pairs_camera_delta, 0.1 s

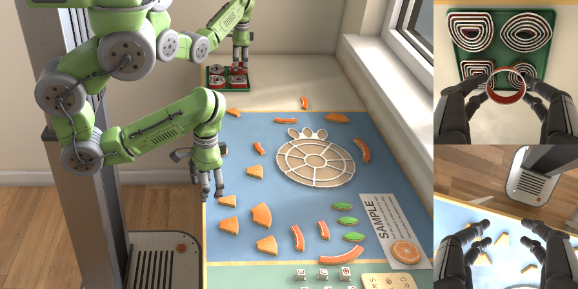R -29 114 1115, -1 80 60, -35 -56 75, 53, tips 18 -34 146, 18 35 146, -18 35 146, -18 -35 147. L 93 -329 1718, -2 81 58, -2 -58 81, 60, tips 19 38 147, 18 -38 147, -18 -38 147, -18 38 146. Base. Camera 825, 2 -80 -60

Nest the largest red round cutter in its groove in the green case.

R: position x=+0 y=+0 z=+0 grip=+1 thumb thumb_x=+0 thumb_y=+0 thumb_z=+0 index index_x=+0 index_y=+0 index_z=+0 middle middle_x=+0 middle_y=-1 middle_z=+0 ring ring_x=+0 ring_y=+0 ring_z=+0 | L: position x=-7 y=-15 z=+20 rotation rx=+0.5 ry=-0.2 rz=-0.6 grip=-15 thumb thumb_x=+0 thumb_y=-2 thumb_z=+0 index index_x=+0 index_y=+4 index_z=+0 middle middle_x=+0 middle_y=+4 middle_z=+0 ring ring_x=+0 ring_y=-4 ring_z=+0 | base forward=+0 left=+0 turn_left=+0.0
